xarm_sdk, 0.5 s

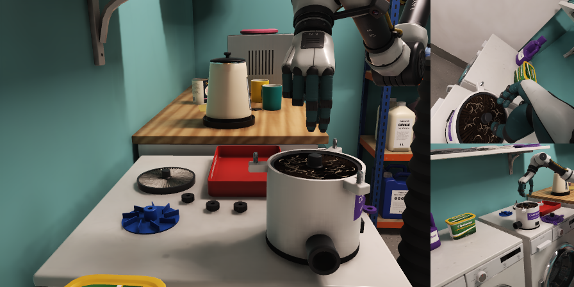R 614 -141 218, 0 0 -100, 88 48 0, 36, tips 15 21 124, 24 72 126, 6 73 126, -10 40 66, -21 39 60. Base. Camera 1142 154 354, -68 -68 -28, -70 71 -3
arm.set_servo_cartesian([614.0, -141.2, 217.9, -179.8, -0.1, 118.6])
arm.set_gripper_position(319)
arm.move_thumb(15.2, 21.3, 124.5)
arm.move_index(23.7, 71.9, 125.6)
arm.move_middle(6.2, 72.8, 125.5)
arm.move_ring(-9.8, 39.8, 66.2)
arm.move_little(-20.9, 39.0, 59.9)
base.move(0.0, 0.0, 0.0)

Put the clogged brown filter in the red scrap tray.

arm.set_servo_cartesian([615.5, -140.5, 202.1, -180.3, 0.0, 118.5])
arm.move_thumb(15.2, 21.5, 124.7)
arm.move_index(23.8, 71.4, 125.1)
arm.move_middle(6.2, 71.8, 125.1)
arm.move_ring(-9.9, 39.7, 66.1)
arm.move_little(-21.5, 39.0, 60.0)
base.move(0.1, 0.0, 0.0)
